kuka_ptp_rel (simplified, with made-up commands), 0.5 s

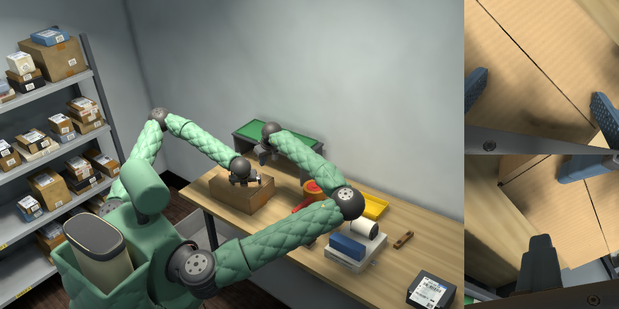R joints 105 35 -90 106 -71 74 -2, 730 12 183, 3 37 -93, -96 28 8, 0. L joints 111 28 -101 126 77 -102 131, 638 40 120, 47 35 -81, 59 -81 0, 110. Torso joints 464. Base. Camera -504 -1059 1305, 59 60 -54, 65 -75 -12

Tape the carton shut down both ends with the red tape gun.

R: PTP_REL {A1 2.17, A2 8.17, A3 -2.24, A4 9.26, A5 -12.24, A6 -5.63, A7 20.89}
R: GRIP(0.3)
L: PTP_REL {A1 -0.03, A2 -0.01, A3 -0.02, A4 -0.06, A5 -0.02, A6 0.03, A7 -0.05}
L: GRIP(110.0)
